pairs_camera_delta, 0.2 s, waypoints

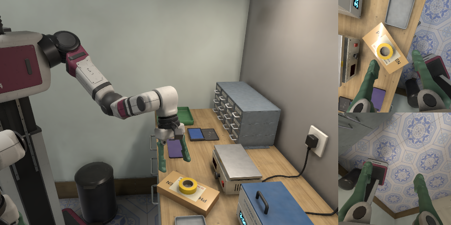R -304 273 421, 0 91 41, -65 31 -70, 100. L 18 159 736, 15 97 19, -83 23 -51, 80. Camera 589, 0 -91 -41

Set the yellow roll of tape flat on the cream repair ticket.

done
